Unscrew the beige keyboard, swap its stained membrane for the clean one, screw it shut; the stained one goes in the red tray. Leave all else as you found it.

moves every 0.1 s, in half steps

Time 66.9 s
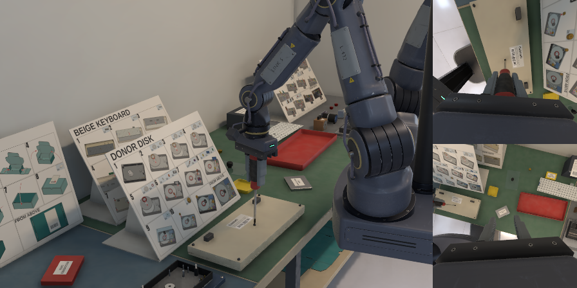C520 R572576672462592510524500597038e643524605 L522650583499600500446499584029e565530558

L502498496500622500500
L501498498500622500500
L499498497500620500500
L499498497500620500500
L499498497500622500500
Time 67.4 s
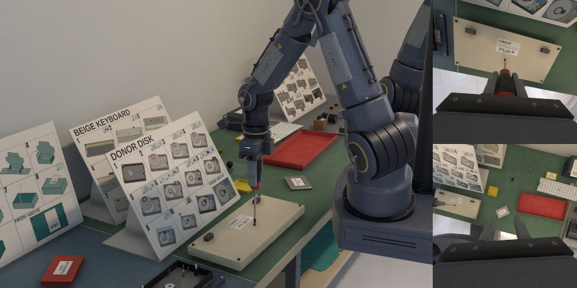C520 R572576672462592510524500597038e643524605 L522650583500600501542500591029e554529547

L499498497497622501500
L501498498499620502500
L501500498500620500500
L501500498500620500500e473508476
L500498500500624500500
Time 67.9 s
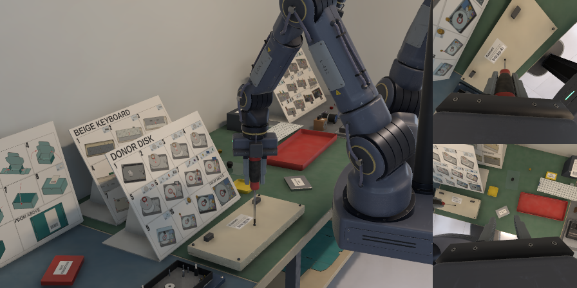C520 R571576672462592510524500597038e643524605 L522650583500600500600501490029e546531539

L500498500500620500500
L500498500499622502500
L502498501499620502500
L502498501500620500500
L502500501500622500500
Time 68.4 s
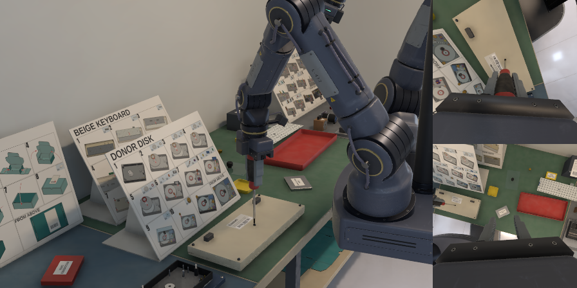C520 R572576672462592510524500597038e643523605 L521650583500600500535501406029e538534532

L503500499500622500500
L503498499499622502500
L503498499500612500500
L504504500500572500500
L503510499500518500500
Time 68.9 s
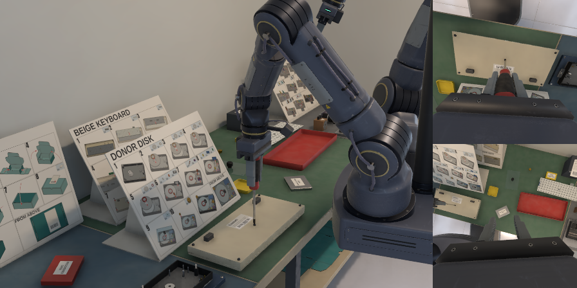C520 R571576672462592510524500597038e643523605 L522651583500600500450500413029e532538527

L501508498500454500500
L501502498500406500500e524484524
L501502498500384500500
L501502498500376500500
L502502496500376500500
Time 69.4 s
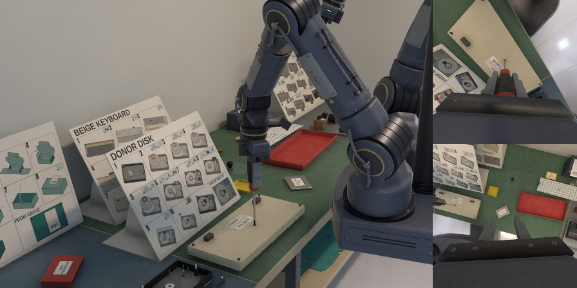C520 R572576672462592510524500597038e643524605 L521651583500600500536500407029e537535532

L502502496500374500500
L502502496500376500500
L502502496500374500500
L504502497500376500500
L504502497500376500500
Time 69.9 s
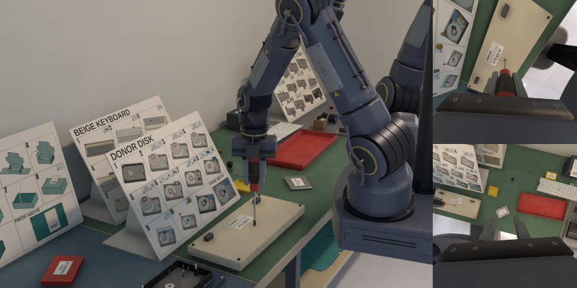C520 R572576672462592510524500597038e643524605 L522651583500600500598500480029e544532538

L504502497500374500500
L504502497500374500500
L503502499500376500500e537494539
L503502499500374500500
L503502499500376500500
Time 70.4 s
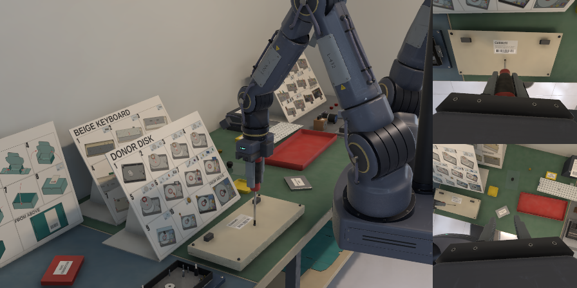C520 R572576672462592510524500597038e643524605 L522651583500600500551500586029e553530547

L503502499500374500500
L503502499500376500500
L503502499500374500500
L502502501500376500500
L502502501500376500500
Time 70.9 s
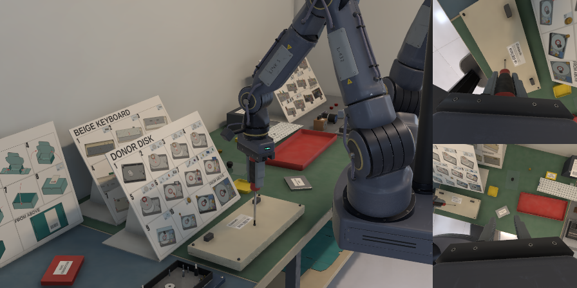C520 R572576672462592510524500597038e643524605 L522651583500600500445500583029e562530556

L502502501500376500500
L502502501500382500500
L500502500500426500500
L501502498500472500500
hold
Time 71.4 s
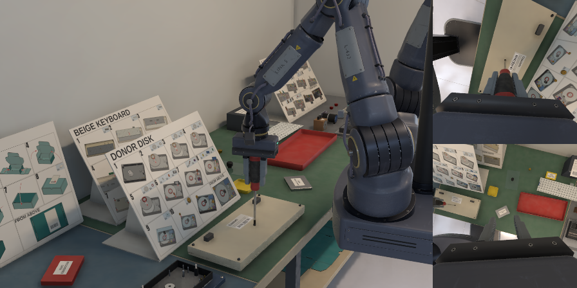C520 R572576672462592510524500597038e643524605 L522651583500600500405500531029e569532565

hold
L501496498e509500504
L501490498500506500500
L503490499500548500500
L501494498500594500500
